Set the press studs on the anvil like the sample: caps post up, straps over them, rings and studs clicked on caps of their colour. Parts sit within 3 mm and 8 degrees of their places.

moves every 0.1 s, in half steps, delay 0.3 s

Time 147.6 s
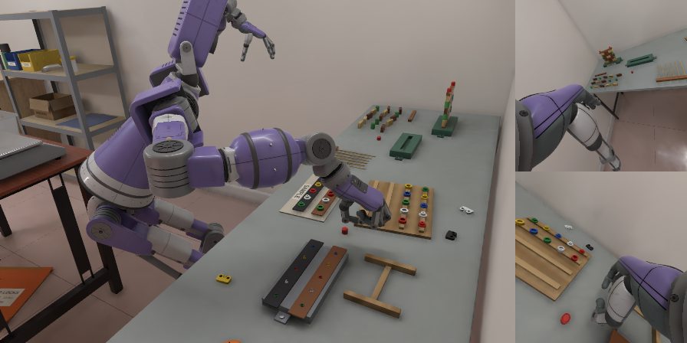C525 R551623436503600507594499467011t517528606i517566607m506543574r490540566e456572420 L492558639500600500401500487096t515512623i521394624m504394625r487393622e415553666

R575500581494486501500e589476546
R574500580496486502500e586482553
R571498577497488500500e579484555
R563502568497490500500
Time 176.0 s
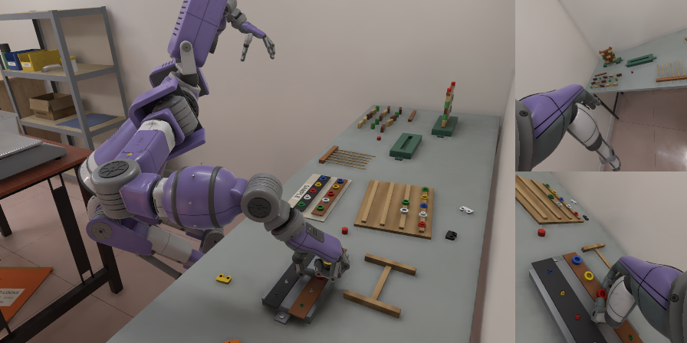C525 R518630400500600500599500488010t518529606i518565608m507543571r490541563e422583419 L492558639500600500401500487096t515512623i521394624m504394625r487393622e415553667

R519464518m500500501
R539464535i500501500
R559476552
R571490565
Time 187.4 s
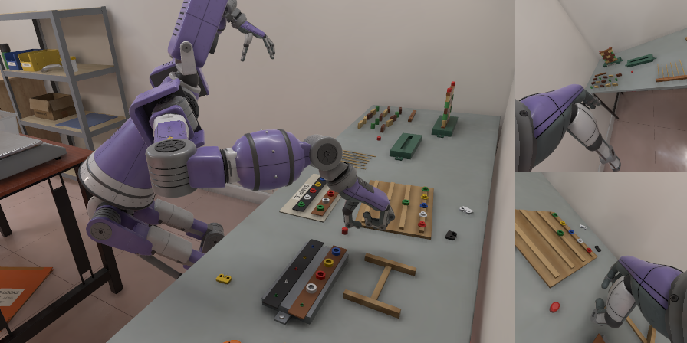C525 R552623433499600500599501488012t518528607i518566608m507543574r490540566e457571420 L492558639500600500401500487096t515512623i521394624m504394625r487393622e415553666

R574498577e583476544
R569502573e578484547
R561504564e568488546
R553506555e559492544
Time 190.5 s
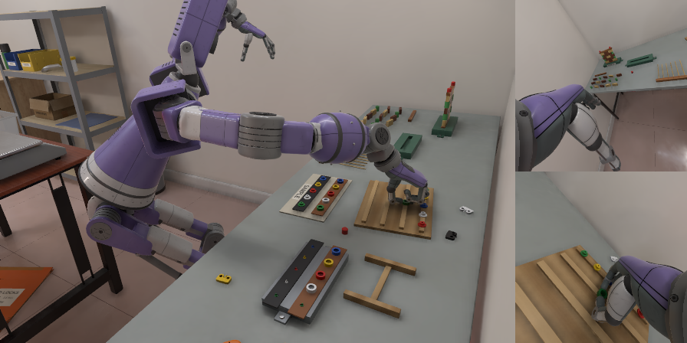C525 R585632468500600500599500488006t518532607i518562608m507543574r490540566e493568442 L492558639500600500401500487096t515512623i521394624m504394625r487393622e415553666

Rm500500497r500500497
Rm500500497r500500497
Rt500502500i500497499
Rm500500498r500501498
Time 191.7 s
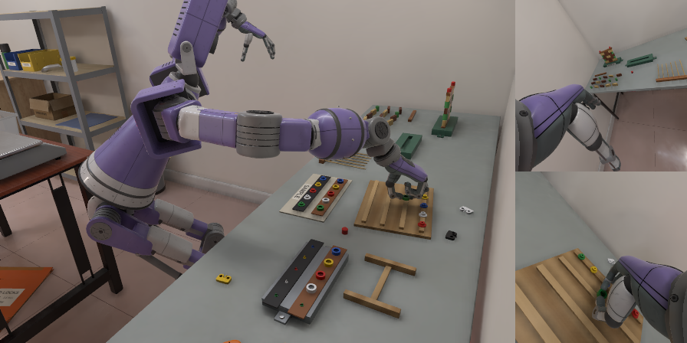C525 R583626466500600500599500488006t518532607i518561608m507544567r490542560e489565438 L492558639500600500401500487096t515512623i521394624m504394625r487393622e415553666

R428500421
R426502417
R426502417
R424502416
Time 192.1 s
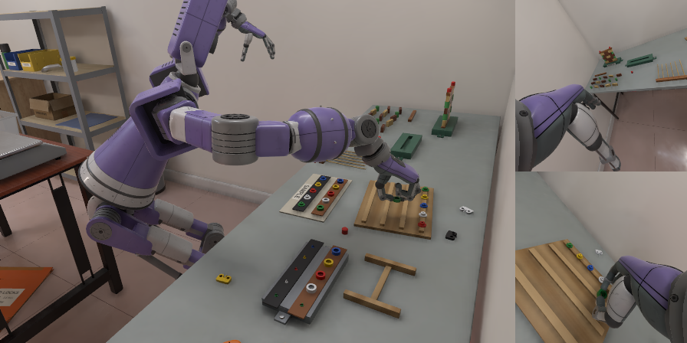C525 R572623454500600500599500488006t518532607i518561608m507544567r490542560e478566430 L492558639500600500401500487096t515512623i521394624m504394625r487393622e415553666

R424502416
R426500417
R426500417
R426502420e423530493
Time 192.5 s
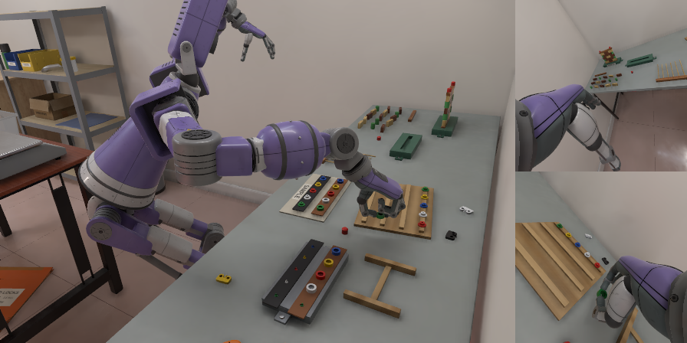C525 R555623435500600500599500488006t518532607i518561608m507544567r490542560e455572420 L492558639500600500401500487096t515512623i521394624m504394625r487393622e415553666

R424502416
R427502418
R426502417
R426502420e444522505
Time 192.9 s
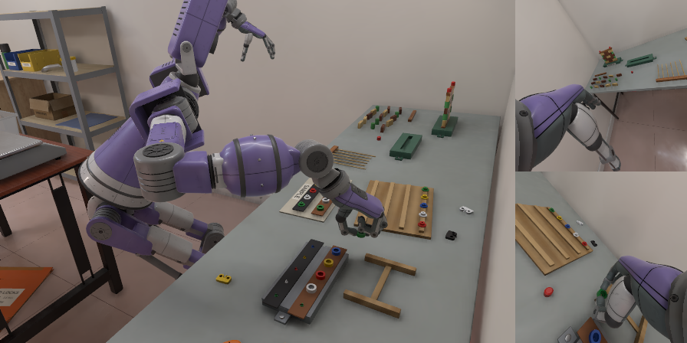C525 R539623418500600500599500488006t518532607i518561608m507544567r490542560e439578417 L492558639500600500401500487096t515512623i521394624m504394625r487393622e415553666

R427502418e450524507
R431502424e457520508
R439504433e468516507
R447506442
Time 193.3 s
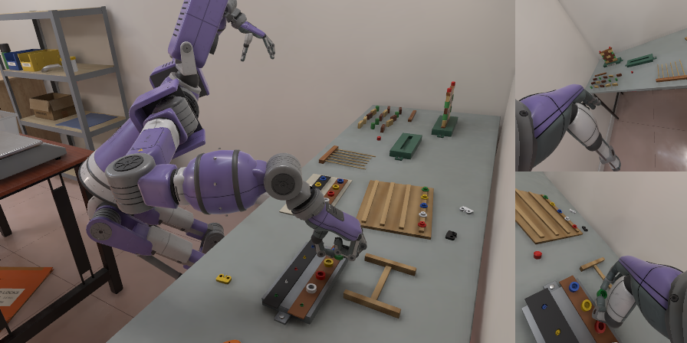C525 R524623402500600500599500488006t518532607i518561608m507544567r490542560e427582418 L492558639500600500401500487096t515512623i521394624m504394625r487393622e415553666

R457510451
R465512461
R475512471
R483508480
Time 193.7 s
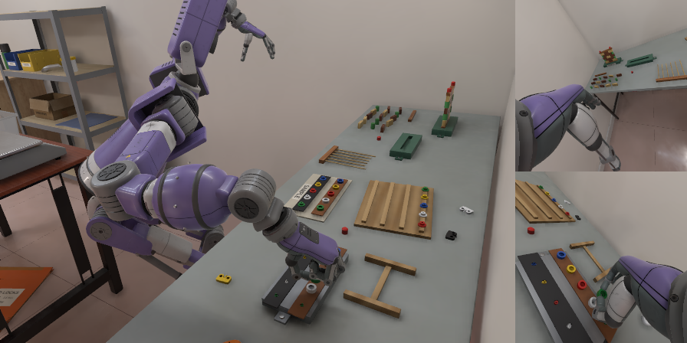C525 R512624388500600500599500488006t518532607i518561608m507544567r490542560e421585420 L492558639500600500401500487096t515512623i521394624m504394625r487393622e415553667

R491506489
R495502496
hold
hold
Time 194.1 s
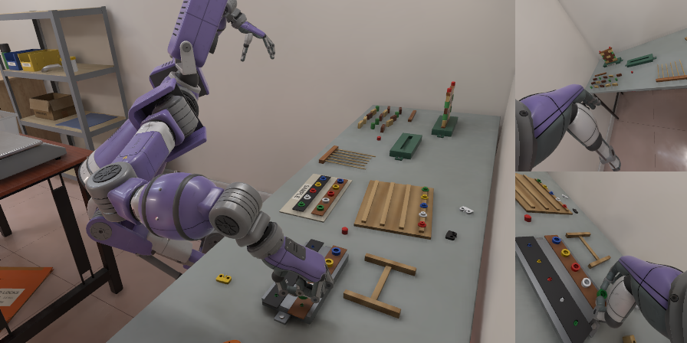C525 R507626383500600500599500488006t518532607i518561608m507544567r490542560e420585420 L492558639500600500401500487096t515512623i521394624m504394625r487393622e415553667

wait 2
R502506501
R502510501
R502514501e498492499
R500514500e496488499
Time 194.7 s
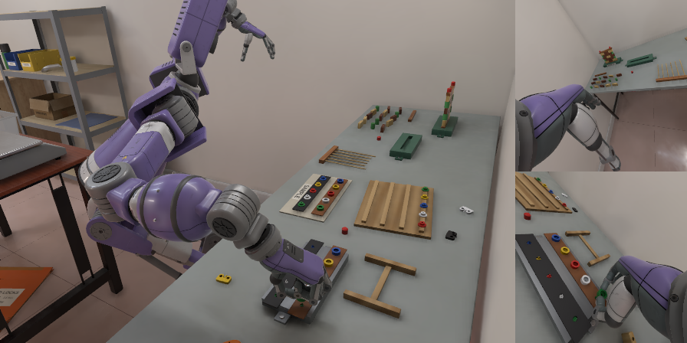C525 R507627383500600500599500488006t518532607i518561608m507544567r490542560e419585420 L492558639500600500401500487096t515512623i521394624m504394625r487393622e415553666

R500512500
R500508500
R500506500
hold
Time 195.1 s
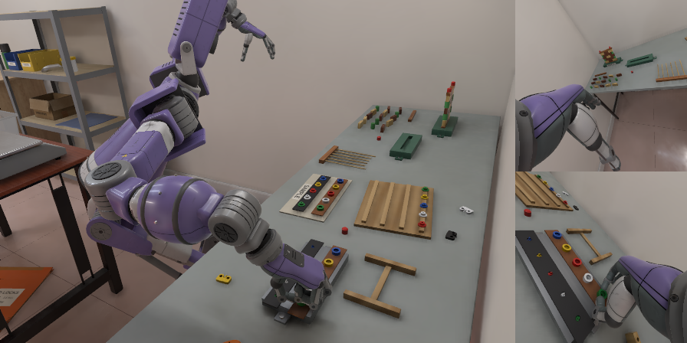C525 R507630383500600500599500488006t518532607i518561608m507544567r490542560e419584420 L492558639500600500401500487096t515512623i521394624m504394625r487393622e415553666

hold
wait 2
Rt500501499i501498499
Rt500500499i500499500
Rt500499500i500501500
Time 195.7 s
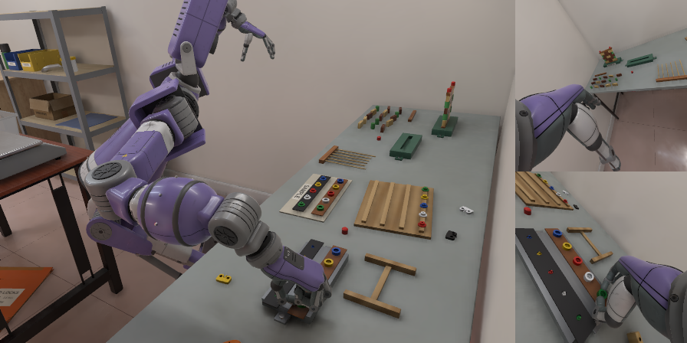C525 R507630383500600500599500488006t518532607i518561608m507544567r490542560e419584420 L492558639500600500401500487096t515512623i521394624m504394625r487393622e415553666

Rt500498500i499502500
Rt500497500i500503499
Ri500502500
Rt500499500i500502500m500500502r500500502
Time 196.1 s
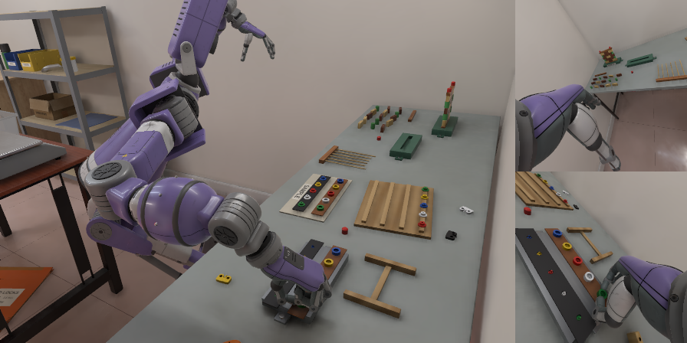C525 R507630383500600500599500488007t518531607i518562609m507544567r490542560e419584420 L492558639500600500401500487096t515512623i521394624m504394625r487393622e415553666

Rm500499504r500499504
Rt500501500m500499505r500499504
Rm500500505r500499503
R500494500r500500502
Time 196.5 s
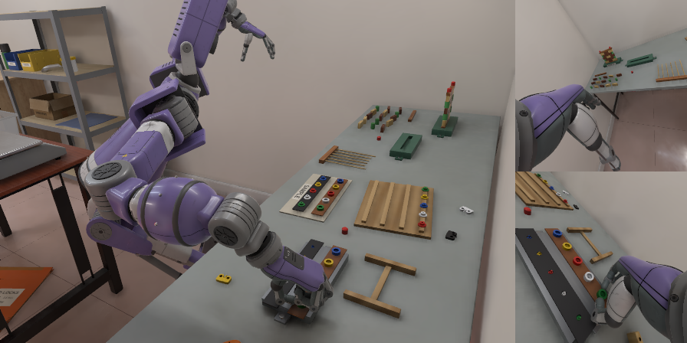C525 R507630383500600500599500488011t518528606i518564608m507544568r490541561e419584420 L492558639500600500401500487096t515512623i521394624m504394625r487393622e415553666

R502484501
R509474508t500499500i500501500r500500501
R521466518
R539468535
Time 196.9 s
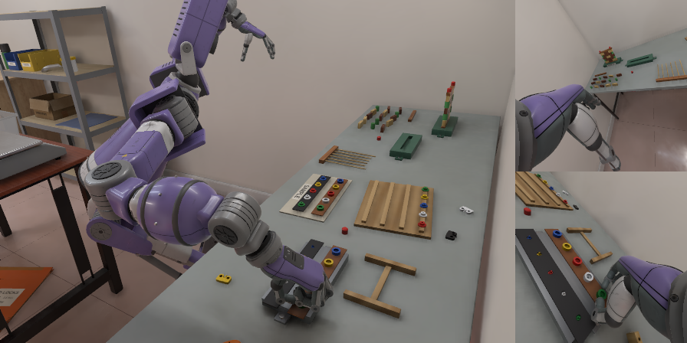C525 R507630383500600500599500488010t518529606i518565608m507544574r490540565e419584420 L492558639500600500401500487096t515512623i521394624m504394625r487393622e415553666

R557478553
R574488567
R580496572
R583500575e556490495
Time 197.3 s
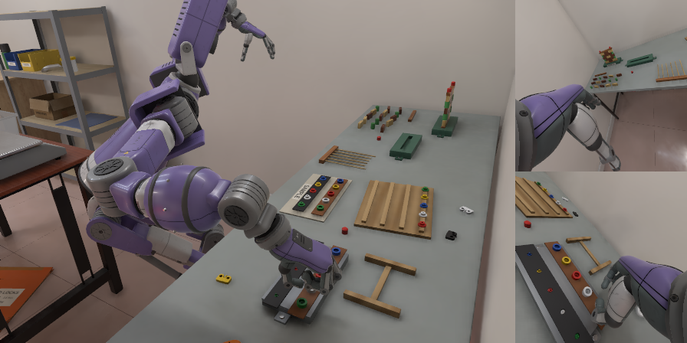C525 R514623389500600500599500488011t518528606i518566608m507544574r490540566e423581419 L492558639500600500401500487096t515512623i521394624m504394625r487393622e415553666

R582500574
R585498576
R584502578
R581500575
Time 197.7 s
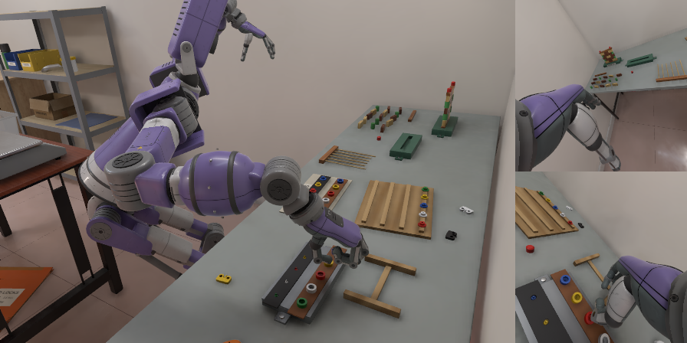C525 R531622404500600500599500488011t518528606i518566608m507544574r490540566e434578417 L492558639500600500401500487096t515512623i521394624m504394625r487393622e415553666

R583500575
R583500575
R583500575
R582500574
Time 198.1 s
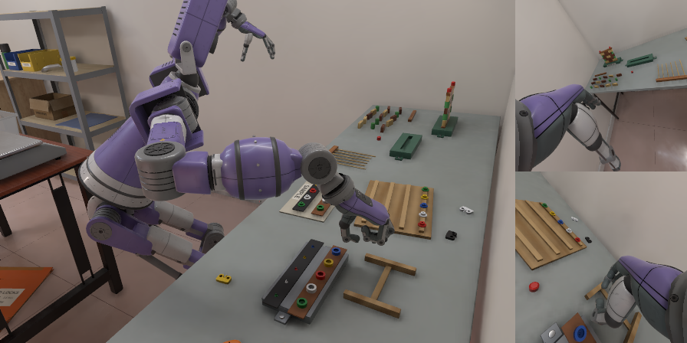C525 R548623420500600500599501488012t518528606i518566608m507544574r490540566e450573418 L492558639500600500401500487096t515512623i521394624m504394625r487393622e415553666

R582500574
R582500576e587480539
R582500576
R580498572
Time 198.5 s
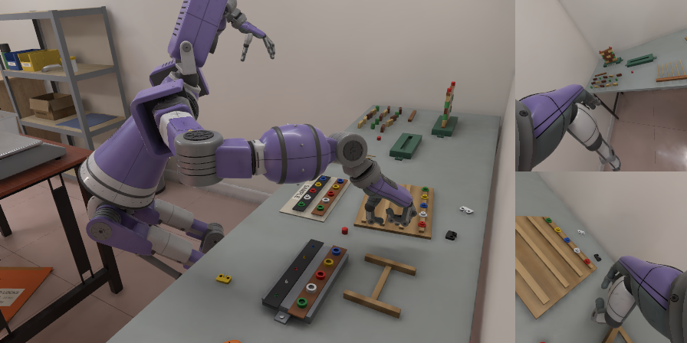C525 R565623435499600500599501488012t518528606i518566608m507544574r490540566e468570424 L492558639500600500401500487096t515512623i521394624m504394625r487393622e415553666

R576502568
R568502562
R560506556
R549508544
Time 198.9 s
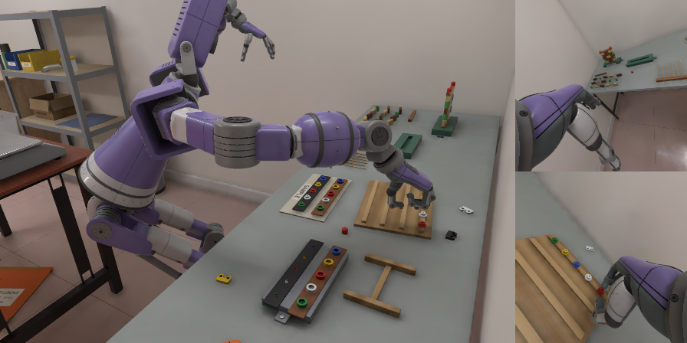C525 R581623450499600500599501488012t518528606i518566608m507544574r490540566e485567434 L492558639500600500401500487096t515512623i521394624m504394625r487393622e415553666

R539510535
R529510524e524500531
R520510517e518500523
R512504510e510500513
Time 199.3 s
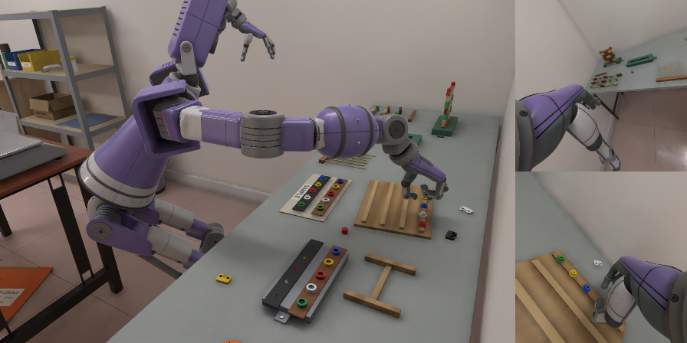C525 R592624460499600500599501488012t518528606i518566608m507544574r490540566e495568445 L492558639500600500401500487096t515512623i521394624m504394625r487393622e415553666

Re503498505
hold
hold
hold
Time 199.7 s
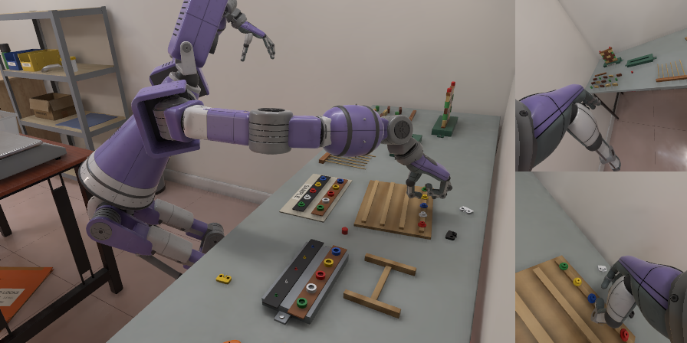C525 R595626462500600500599500488012t518528606i518566608m507544574r490540566e498568448 L492558639500600500401500487096t515512623i521394624m504394625r487393622e415553666

hold
R500508503
R501518506
R499526507
R499526504
R500522503
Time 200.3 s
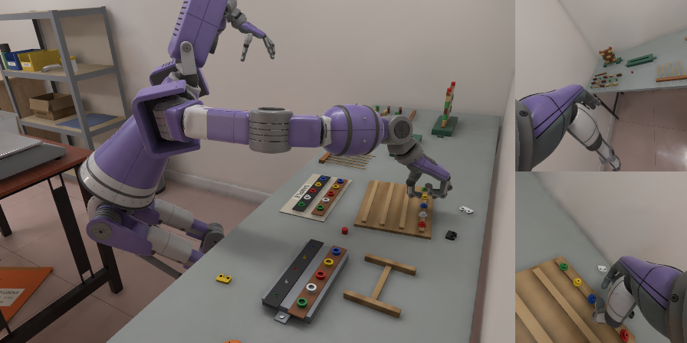C525 R595627463500600500599500488012t518528606i518566608m507544574r490540566e498568448 L492558639500600500401500487096t515512623i521394624m504394625r487393622e415553666

R502518501
R500510500
R500506500
hold
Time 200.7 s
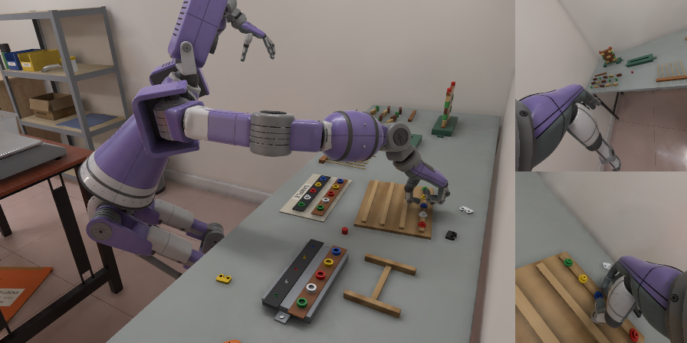C525 R595631463500600500599500488012t518528606i518566608m507544574r490540566e499570449 L492558639500600500401500487096t515512623i521394624m504394625r487393622e415553666

hold
hold
Rt500505500i501494500
hold
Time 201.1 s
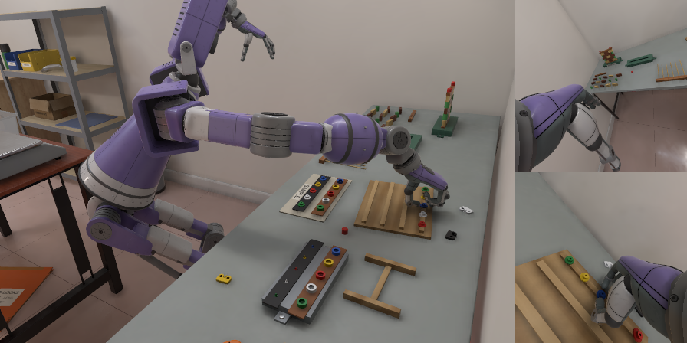C525 R595633463500600500599500488012t518528606i518566608m507544574r490540566e499571449 L492558639500600500401500487096t515512623i521394624m504394625r487393622e415553666

Ri500494500
Rt500502500i500495500
Rt500499499i500498498
Rt500501498i501496497m500500497r500500497
hold
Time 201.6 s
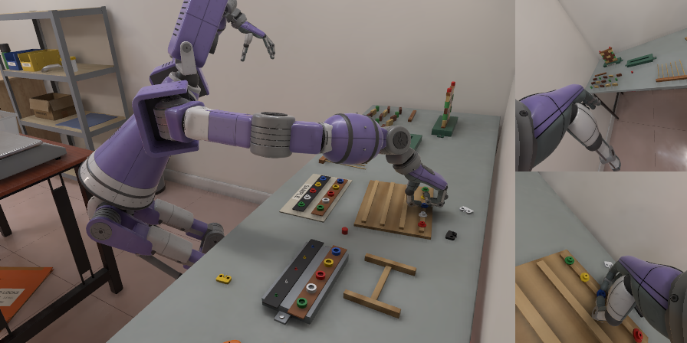C525 R595632464500600500599500488005t518532607i518560609m507544574r490540566e499571449 L492558639500600500401500487096t515512623i521394624m504394625r487393622e415553666

Rt500504498i500496499m500500497r500500497
Ri501496499m500500497r500500497
Rm500500497
Ri501495498m500500497r500500497
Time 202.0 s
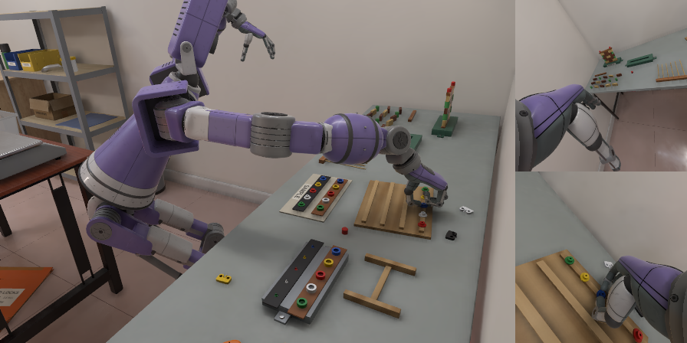C525 R595633464500600500599500488006t518531606i518560608m507544571r490540563e499571449 L492558639500600500401500487096t515512623i521394624m504394625r487393622e415553666

R500494500
R500486500m500500497r500501498
R493470496
R481456489
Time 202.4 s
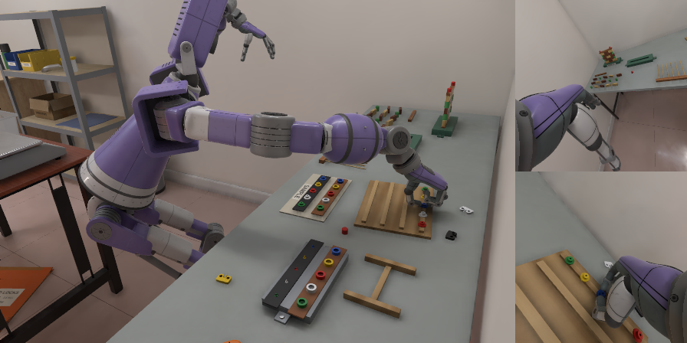C525 R595632464500600500599500488005t518532606i518560609m507544568r490540560e499571449 L492558639500600500401500487096t515512623i521394624m504394625r487393622e415553666

R458456478
R432470466
R411486454
R399494449e408498423
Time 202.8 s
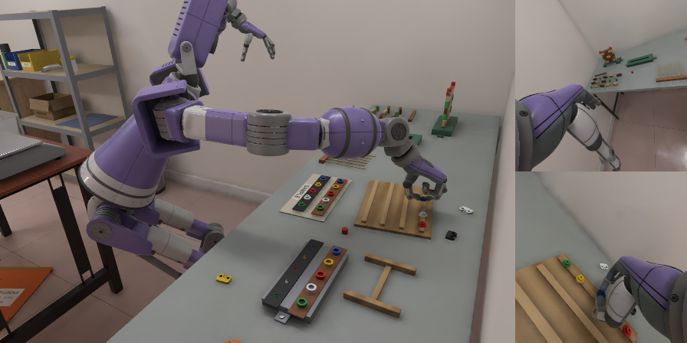C525 R591625461500600500599500488005t518532606i518560609m507544565r490541558e494567444 L492558639500600500401500487096t515512623i521394624m504394625r487393622e415553666

R395500448e402504431
R396502450e399512439
R397502448
R397504448
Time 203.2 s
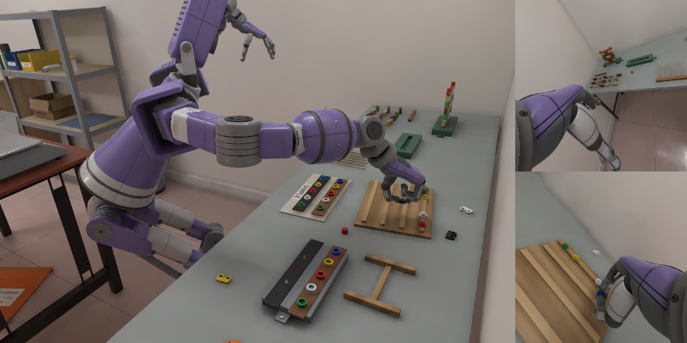C525 R571623452501600500599499488005t518532606i518560609m507544565r490541558e476567429 L492558639500600500401500487096t515512623i521394624m504394625r487393622e415553666

R397502448
R397502448
R397502448
R400504451e393536494
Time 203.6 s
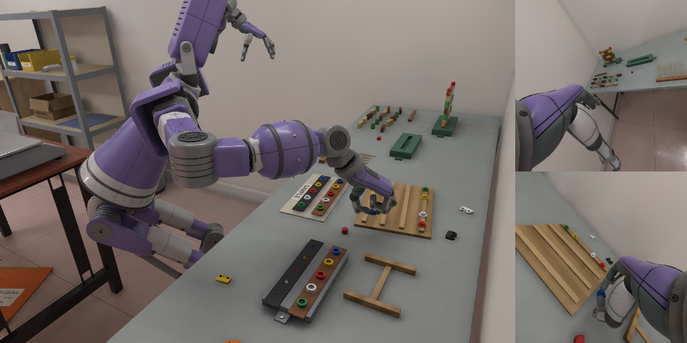C525 R550623441501600500599499488005t518532606i518560609m507544565r490541558e455572419 L492558639500600500401500487096t515512623i521394624m504394625r487393622e415553666

R411506457
R423508461
R438510469
R451512475
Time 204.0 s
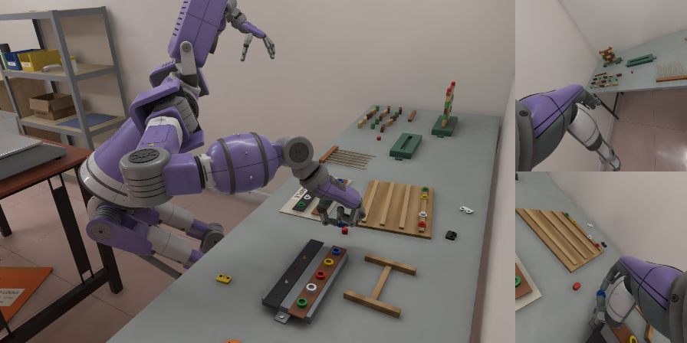C525 R533624432501600500599499488005t518532606i518560609m507544565r490541558e438577417 L492558639500600500401500487096t515512623i521394624m504394625r487393622e415553666

R466512482
R476508488
R487506494
R494502498
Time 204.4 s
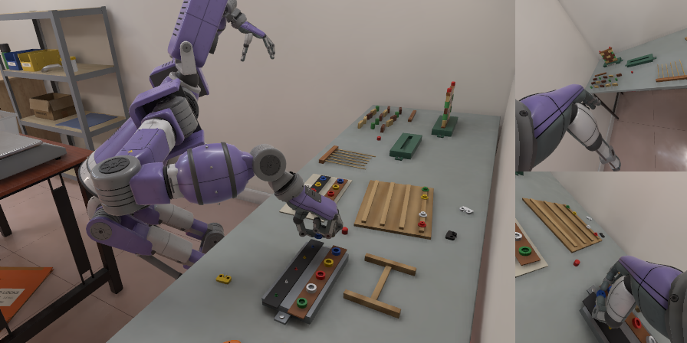C525 R520626426500600500599500488005t518532606i518560609m507544565r490541558e421581419 L492558639500600500401500487096t515512623i521394624m504394625r487393622e415553666

hold
R500500500
hold
hold
R500506500
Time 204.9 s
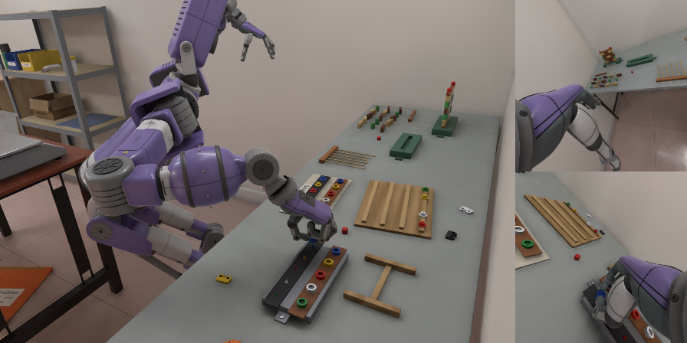C525 R518627425500600500599500488005t518532606i518560609m507544565r490541558e419582419 L492558639500600500401500487096t515512623i521394624m504394625r487393622e415553666

R500510500
R500514500
R500516500e502508501
R500514500
R500510500t499502499i501494497r500501499
hold
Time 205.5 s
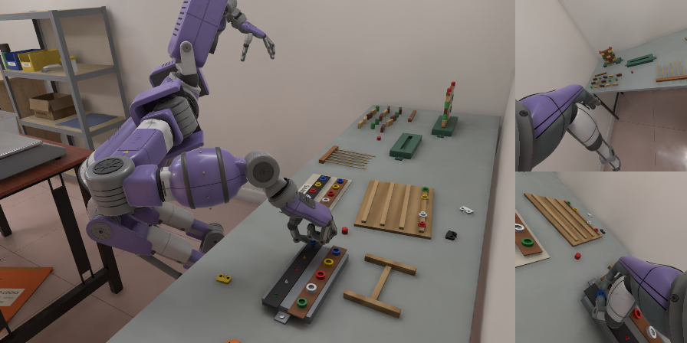C525 R518629425500600500599500488005t518532606i518560609m507544565r490541558e419582419 L492558639500600500401500487096t515512623i521394624m504394625r487393622e415553666

hold
hold
hold
hold
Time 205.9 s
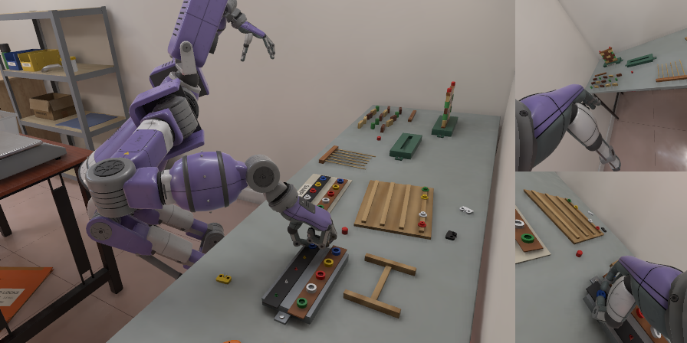C525 R518630425500600500599500488005t517532607i518560609m507544565r490542558e419582420 L492558639500600500401500487096t515512623i521394624m504394625r487393622e415553666

Rt500501499i501497498
Rt500500499i500499500
Rt500499500i500501500
Rt500498500i500502500
Rt500497500i500503500
Ri499505500m500500502r500499502
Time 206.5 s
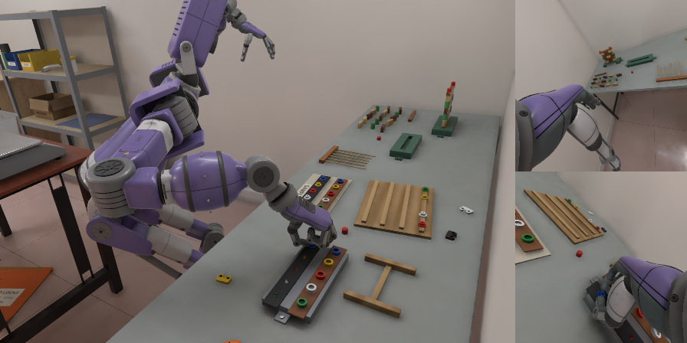C525 R518631425500600500599500488005t517532606i518560609m507544565r490542558e419582420 L492558639500600500401500487096t515512623i521394624m504394625r487393622e415553666

Rt500499500i499503499m500499505r500499505
Rm499500506r500498506
Rm499500506r500499505
Rr500499504
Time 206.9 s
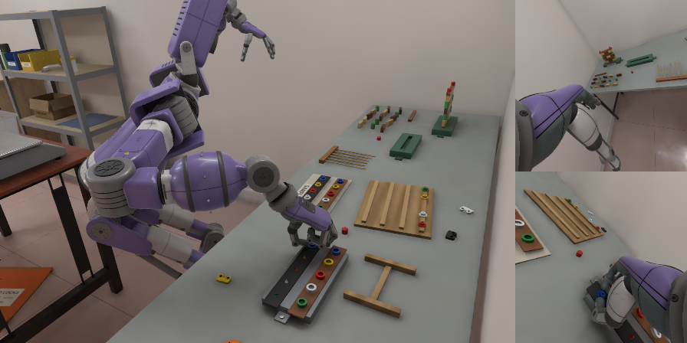C525 R518631425500600500599500488010t517529606i518563609m507544566r490542558e419582420 L492558639500600500401500487096t515512623i521394624m504394625r487393622e415553666

R500494500
R502486501m500500502
R509474505t500499500i500501500
R524466512
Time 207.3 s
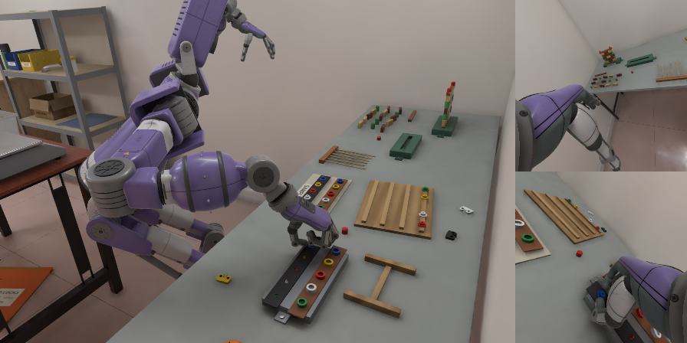C525 R518630425500600500599500488010t517529607i517565608m506544573r490540565e419582420 L492558639500600500401500487096t515512623i521394624m504394625r487393622e415553666

R545466524
R566478540
R585488551
R593496554
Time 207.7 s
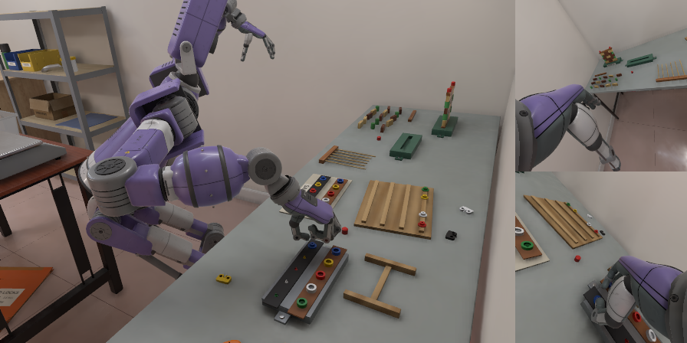C525 R521625427500600500599500488012t517528606i517566608m506543574r490540566e424580418 L492558639500600500401500487096t515512623i521394624m504394625r487393622e415553666

R594500555
R594500555
R593500554
R594500555
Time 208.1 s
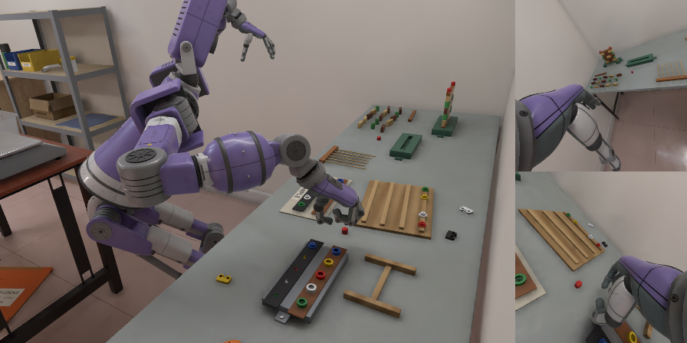C525 R538623437499600500599501488012t517528607i517566608m506543574r490540566e445574418 L492558639500600500401500487096t515512623i521394624m504394625r487393622e415553666

R597500558e604472538 Le500500500
R597500555e601470545
R596496554
R594500555
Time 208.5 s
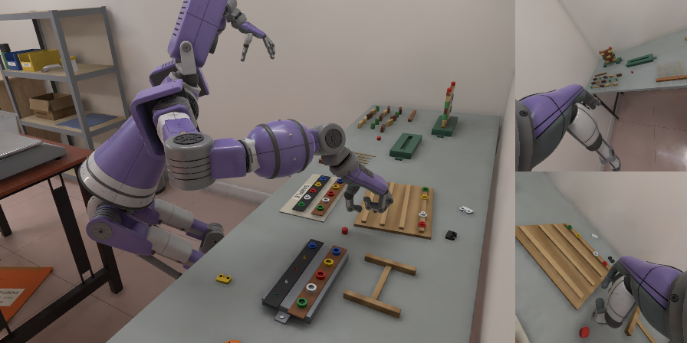C525 R555623447499600500599501488012t517528607i517566608m506543574r490540566e461571421 L492558639500600500401500487096t515512623i521394624m504394625r487393622e415553666

R594500555
R590502552
R578504544
R569508539
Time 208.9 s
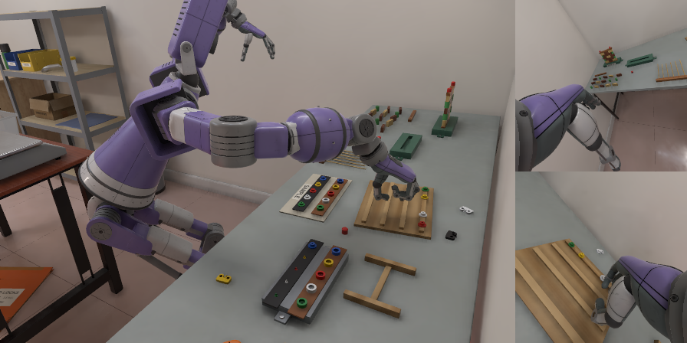C525 R575623458499600500599501488012t517528607i517566608m506543574r490540566e481566432 L492558639500600500401500487096t515512623i521394624m504394625r487393622e415553666

R557510532
R545510524e537506549
R533510520e525502539
R524508512
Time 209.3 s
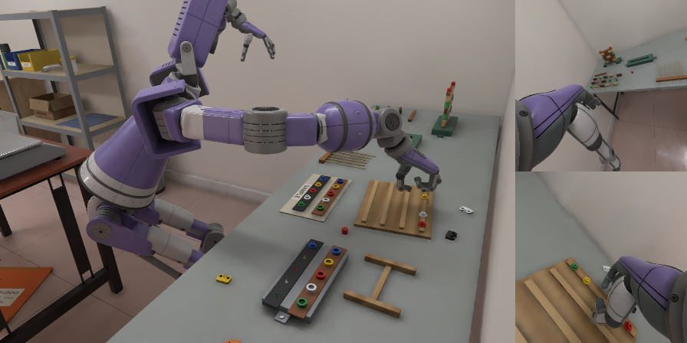C525 R593624469499600500599501488012t517528607i517566608m506543574r490540566e499567449 L492558639500600500401500487096t515512623i521394624m504394625r487393622e415553666

R512506507
hold
R500500500
hold
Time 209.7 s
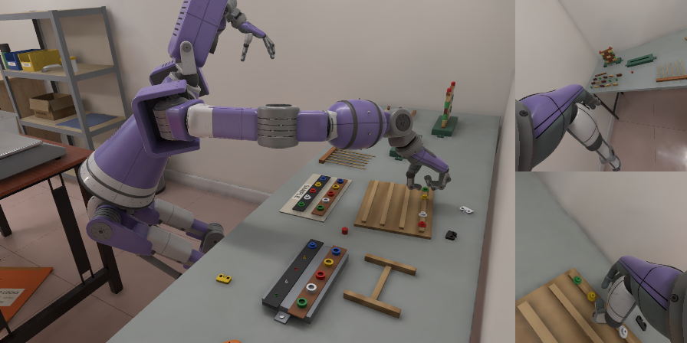C525 R599626473500600500599500488012t517528607i517566608m506543574r490540566e503568456 L492558639500600500401500487096t515512623i521394624m504394625r487393622e415553666

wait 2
R500508503
R501516506
R501524508
R501526506
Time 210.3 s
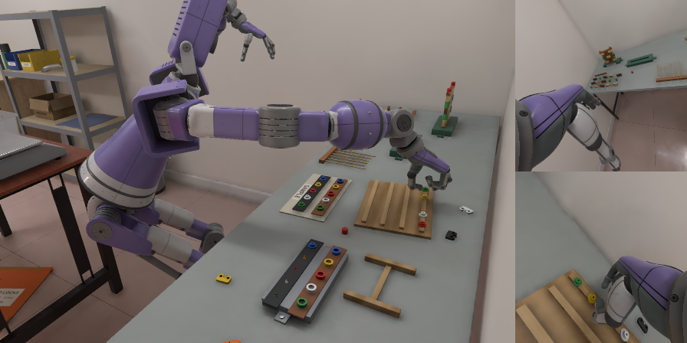C525 R599626473500600500599500488012t517528607i517566608m506543574r490540566e503568456 L492558639500600500401500487096t515512623i521394624m504394625r487393622e415553666

R500522503
R500516500
R500512500
hold
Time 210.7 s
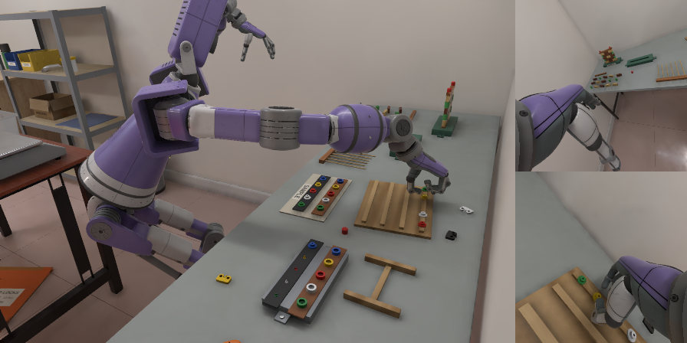C525 R599630474500600500599500488012t517528607i517566608m506543574r490540566e504571456 L492558639500600500401500487096t515512623i521394624m504394625r487393622e415553666

hold
Rt500503500i500497500
Rt500505500i500495500
hold
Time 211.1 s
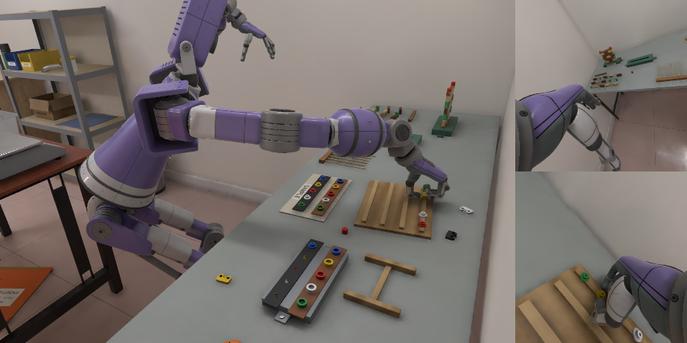C525 R599632474500600500599500488012t517528607i517566608m506543574r490540566e504571457 L492558639500600500401500487096t515512623i521394624m504394625r487393622e415553666

Ri501495500
Ri501495500
Rt500501500i501495500
Rt500499499i500498499m500500499
